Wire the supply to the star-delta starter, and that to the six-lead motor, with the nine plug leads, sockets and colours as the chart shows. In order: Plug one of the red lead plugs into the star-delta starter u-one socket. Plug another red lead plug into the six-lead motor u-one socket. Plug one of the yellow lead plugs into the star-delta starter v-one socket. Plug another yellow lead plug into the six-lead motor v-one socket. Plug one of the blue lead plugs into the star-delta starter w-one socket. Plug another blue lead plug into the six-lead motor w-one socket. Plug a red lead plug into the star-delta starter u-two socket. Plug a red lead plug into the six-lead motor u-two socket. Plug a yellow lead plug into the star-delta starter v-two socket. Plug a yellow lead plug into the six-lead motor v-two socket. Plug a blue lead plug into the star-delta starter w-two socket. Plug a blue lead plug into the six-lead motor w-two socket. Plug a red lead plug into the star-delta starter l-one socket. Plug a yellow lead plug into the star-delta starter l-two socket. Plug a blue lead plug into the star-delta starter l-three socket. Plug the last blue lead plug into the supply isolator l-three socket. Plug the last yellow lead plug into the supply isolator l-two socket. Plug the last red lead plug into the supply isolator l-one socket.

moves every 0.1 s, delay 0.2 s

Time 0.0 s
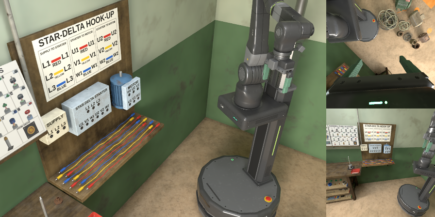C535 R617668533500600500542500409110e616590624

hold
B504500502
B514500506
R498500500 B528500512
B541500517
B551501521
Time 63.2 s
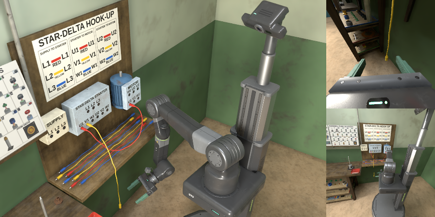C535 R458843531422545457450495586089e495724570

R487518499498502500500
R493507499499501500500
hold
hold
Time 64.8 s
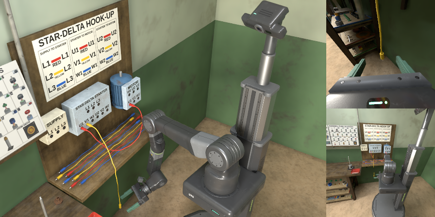C535 R447858531419542460455500590089e491740564

R490500495500501499500
R495499497
R498499499500500500500
hold
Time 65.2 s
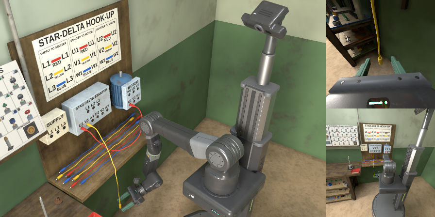C535 R441859530419543460456500590050e487740561

hold
R501499499500500500460
R501499499500500500460
R500500499500500500460
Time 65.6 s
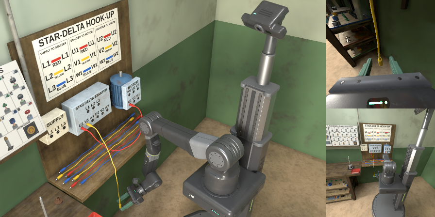C535 R441859530419543460456500590049e487740560

R500500500500500500460
R500500500500500500474
hold
hold
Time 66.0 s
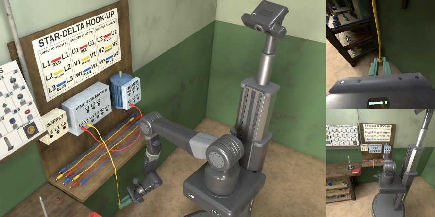C535 R441859530419543460456500590012e487740560

hold
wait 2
R505493498502499500500
R511486497503498500500
R520475497505496500500
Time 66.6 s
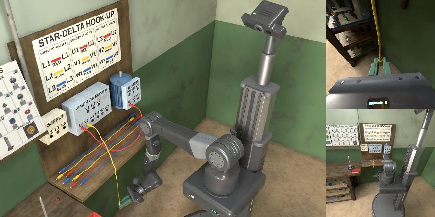C535 R441859529419543460456500590011e487740560

R528465495507493500500
R534456494510491500500
R539450494511490499500
R540447496513489499500
